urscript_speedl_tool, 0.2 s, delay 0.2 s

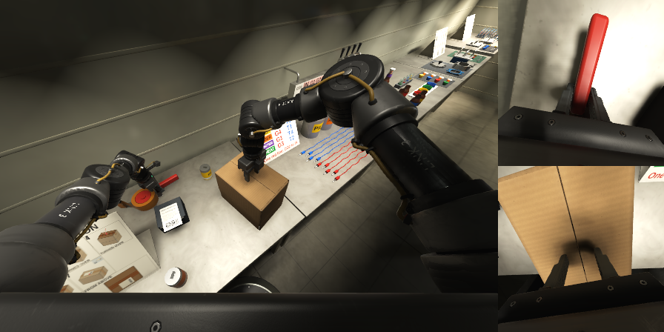R 13 554 419, 0 100 0, 67 0 74, 49. L -482 768 489, 15 98 14, 67 0 -74, 28. Base. Head 0 50. Camera 785, 0 77 64, 100 0 0

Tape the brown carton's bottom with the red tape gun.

speedl(in_tool([0.000, 0.000, 0.000, 0.00, 0.00, 0.00]), a=5) # right
rq_move(143) # right
speedl(in_tool([-0.003, 0.002, -0.004, 0.00, 0.00, 0.00]), a=5) # left
rq_move(255) # left
set_base([0.000, 0.000, 0.00])
set_head([0.00, 0.00])
